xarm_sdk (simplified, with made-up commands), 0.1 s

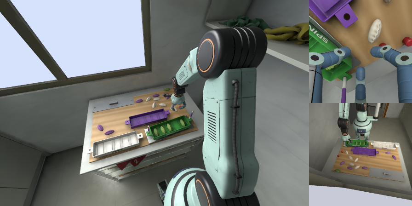R 460 -130 931, 5 -12 -99, 41 -90 13, 40, tips 0 -28 146, 24 14 146, -24 14 146. Base. Camera 44 185 1552, 62 -21 -76, -32 -95 0
arm.set_servo_cartesian([459.7, -129.9, 931.4, 172.3, 0.0, 24.4])
arm.set_gripper_position(239)
arm.move_thumb(0.0, -27.8, 146.4)
arm.move_index(24.4, 14.3, 146.2)
arm.move_middle(-24.0, 14.0, 146.4)
base.move(0.0, 0.0, 0.0)

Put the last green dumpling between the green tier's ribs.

arm.set_servo_cartesian([502.2, -122.8, 926.5, 172.2, -0.7, 34.0])
arm.set_gripper_position(238)
arm.move_thumb(0.0, -27.8, 146.3)
arm.move_index(24.6, 14.2, 146.2)
arm.move_middle(-24.1, 14.2, 146.4)
